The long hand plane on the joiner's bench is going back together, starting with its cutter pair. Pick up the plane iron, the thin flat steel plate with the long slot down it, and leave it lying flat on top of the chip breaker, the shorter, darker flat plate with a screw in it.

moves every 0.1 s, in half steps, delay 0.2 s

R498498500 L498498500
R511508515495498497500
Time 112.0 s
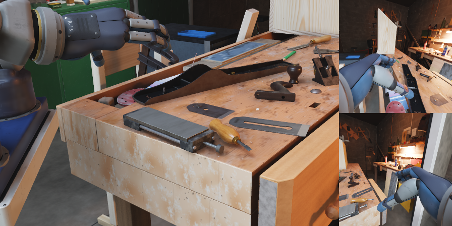C522 R485533394535556575591462486081t513490603i518589604m503590605r489590602e412459403 L447531561578549461445523420081t513510603i518411604m503411605r489410602e397461503

R531522537483492492500
R551534558473488490500
R564542571468484489500
R569548578466482488500
R570550581463480490500
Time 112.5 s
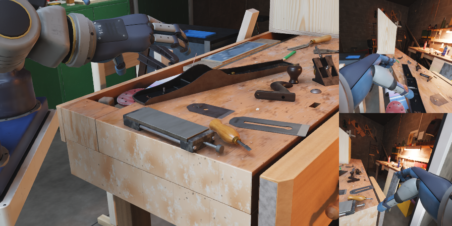C522 R493539403533564569589455498081t513490603i518589604m503590605r489590602e415459402 L447531561578549461445523420081t513510603i518411604m503411605r489410602e397461503

R572550583461480490500
R572548583463478490500
R572548581465476492500
R572550581467476493500
R572550581471474494500
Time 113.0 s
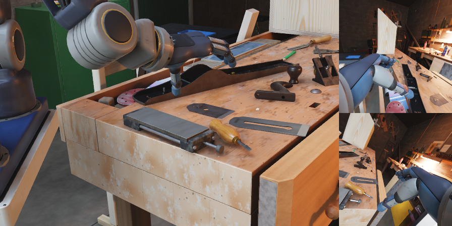C522 R513553425528582550582452532081t513490603i518589604m503590605r489590602e430463399 L447531561578549461445523420081t513510603i518411604m503411605r489410602e397461503

R572550581473474494500
R572550581477474491500
R570550581482472490500
R571550579486470491500e588564511
R571550579490470490500
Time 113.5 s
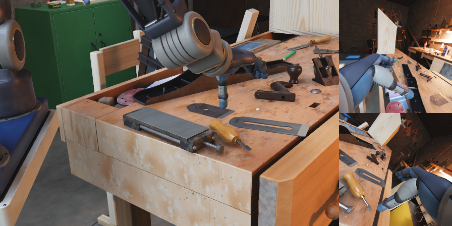C522 R533568447524591534567459562081t513490603i518589604m503590605r489590602e453474401 L447531561578549461445523420081t513510603i518411604m503411605r489410602e397461503

R568548574494472489500
R562544571494474489500
R551536558494478490500
R538526543495484493500
R522514523499492496500
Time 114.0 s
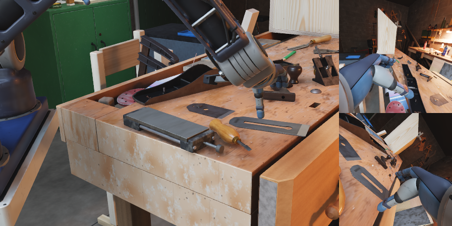C522 R552582468523592533544460581081t513490603i518589604m503590605r489590602e475493407 L447531561578549461445523420081t513510603i518411604m503411605r489410602e397460503

R508504508
R500500500500500500500
hold
hold
hold
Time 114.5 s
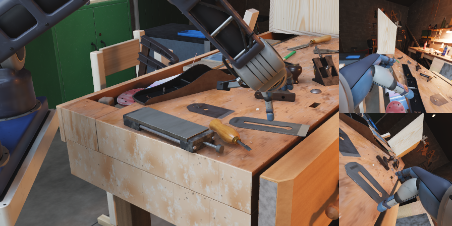C522 R556585472523592533538461583081t513490603i518589604m503590605r489590602e480500411 L447531561578549461445523420081t513510603i518411604m503411605r489410602e397460503

R498496500
hold
R498494500
R496494499
hold
R498498498
hold
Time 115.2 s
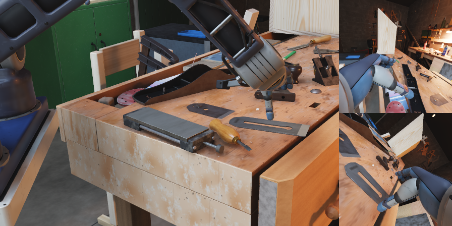C522 R556584472523592533539461583081t513490603i518589604m503590605r489590602e480499411 L447531561578549461445523420081t513510603i518411604m503411605r489410602e397460503

R498500502498500502500t500505501i500495501m500495500r500495500
R497512516488500510500
R496524528476500517500t500504501
R495530534471500520500t500505501i500498501m500499500
R497530534471500522500t500501500i500501500m500499500
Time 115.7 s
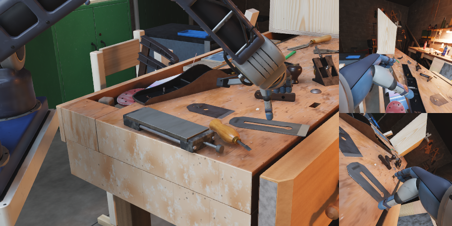C522 R555587474519595527540468586078t513494604i518584605m503585605r490585602e480499414 L447531561578549461445523420081t513510603i518411604m503411605r489410602e397460503

R497536532471500520500i500500499
R496540530474502517500t500498500
R496538520483502511500
R496530507
R498520500
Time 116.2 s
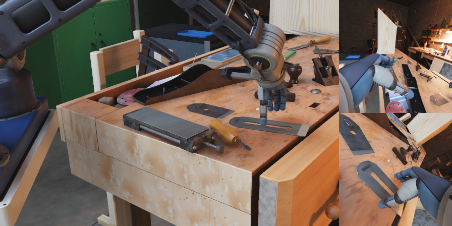C522 R554597482501600502544498590076t513495605i517581607m503584605r490585602e480505437 L447531561578549461445523420081t513510603i518411604m503411605r489410602e397460503

R498512500500500500500
R498506500
R498504500
R498502500i500506498
hold
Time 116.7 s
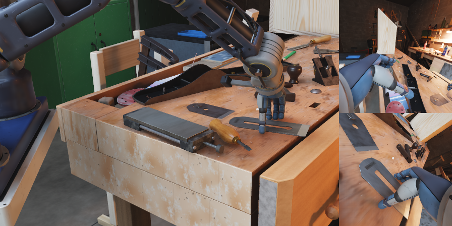C522 R554602482500600500544500590076t513494605i517581607m503584605r490585602e481509439 L447531561578549461445523420081t513510603i518411604m503411605r489410602e397460503

Ri500507497
Rt500503501i500503499m500499500
Rt500509501i500499500m500497500
Rt500514502i500496501m500496500
hold
Rt500508501i500499500
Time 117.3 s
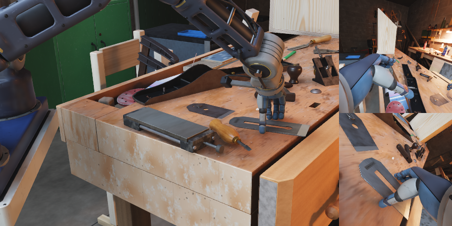C522 R554602482500600500544499590071t513499606i517581607m503583605r490585602e481509439 L447531561578549461445523420081t513510603i518411604m503411605r489410602e397460503

Rt500503500i500501499m500498500r500494500
R498500500t500499500i500502499m500501500r500496500
R498496500t500494499i500505499m500504500r500501500
Rt500490498i501507498m500506500r500505500
Ri501507498m500505500r500505500
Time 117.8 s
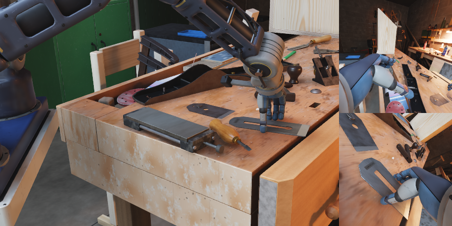C522 R554602482500600500544500590064t512503606i517579607m504580605r490581602e481509439 L447531561578549461445523420081t513510603i518411604m503411605r489410602e397460503

Rt500494499
Ri500504499
hold
hold
hold
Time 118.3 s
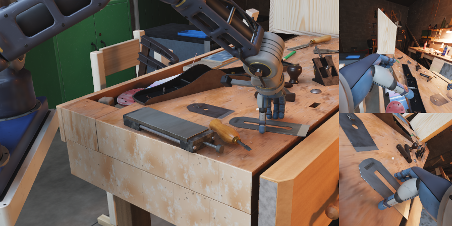C522 R554601482500600500544500590079t512493604i518584606m503586605r489586602e481509439 L447531561578549461445523420081t513510603i518411604m503411605r489410602e397460503

hold
hold
R498500500
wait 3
Rt500505500i500496500m500495500r500495500
hold
Rt500505500i500496500m500495500
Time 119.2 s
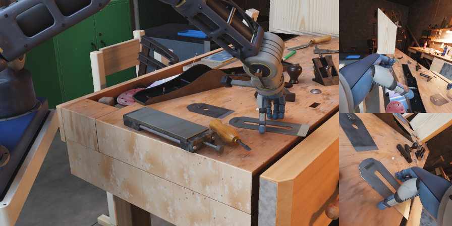C522 R554602482500600500544500590080t512493604i518586605m503586605r489586602e481509439 L447531561578549461445523420081t513510603i518411604m503411605r489410602e397460503

Rt500504500i500496500m500495500r500495500
Rt500505500i500495500m500495500
Rt500505500m500495500r500495500
Rt500505500i500496500m500495500r500495500
Rt500505500i500496500m500499500r500495500
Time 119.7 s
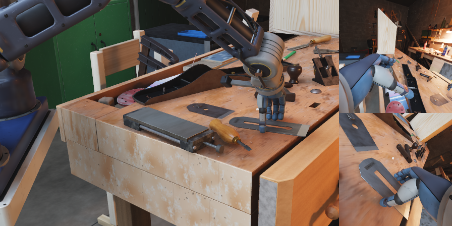C522 R554602482500600500544500590066t513500605i518579606m504578605r490579602e481509439 L447531561578549461445523420081t513510603i518411604m503411605r489410602e397460503

Rt500505500i500501500m500501500r500495500
Rt500505500i500498500m500498500r500496500
Rt500508500i500495500m500496500r500497500
Ri500495500
Rt500508500i500494500m500495500r500498500
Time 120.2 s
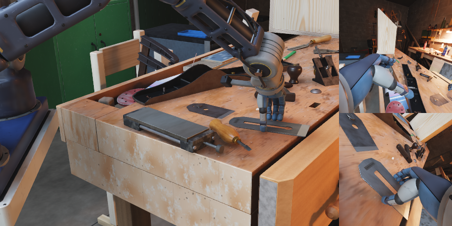C522 R554602482500600500544500590058t513506604i518577605m504576605r490572602e481509439 L447531561578549461445523420081t513510603i518411604m503411605r489410602e397460503

Rt501508499i500495500m500495500r500497500
Rt501509499i500495500
Rt501511499i500495500m500494500
Rt501512499i500494500
Rt501513499i500493500
Rt501514499m500493500
Rt501516498i500492499m500493499
hold
Rt501518497i500491499m500492499
hold
Rt501520497i500489500
Rt501522496m500491499
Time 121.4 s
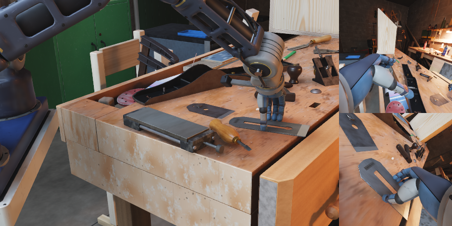C522 R554601482500600500544500590051t513509605i518572605m504574605r490568602e481509439 L447531561578549461445523420081t513510603i518411604m503411605r489410602e397460503

Rt502523496i500488499
hold
Rt502525495i499486499m500490499
hold
Rt502527494i499485498m500489498
Rt502528493
Rt503529493i500484498
R498498498t503530492i500483498m500488498
R498492498t503531492i500482498
R498486500t503532491m500487498
R493472503
R486460507
R471456518500496500500
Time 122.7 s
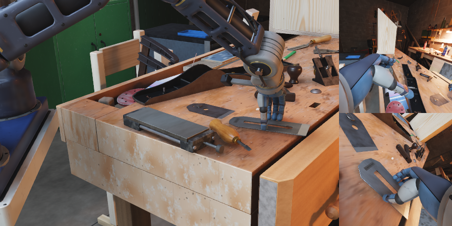C522 R554600482500600500544500590050t512510605i518572605m504574605r490568602e481508439 L447531561578549461445523420081t513510603i518411604m503411605r489410602e397460503

R450462532500490500500
R433474545500482500500e470464516
R421488552500476500500e472470516
R416496555500474500500e474476515
R416496555500474498500e477478513
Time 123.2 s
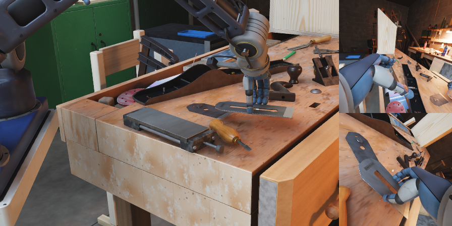C522 R544592489500600500537500593050t512511605i518572606m504575605r490568602e474499441 L447531561578549461445523420081t513510603i518411604m503411605r489410602e397461503

R416496557502476498500e478480516
R416496555502478500500
R416498555500478500500
R417498553500482500500
R424504549500488500500
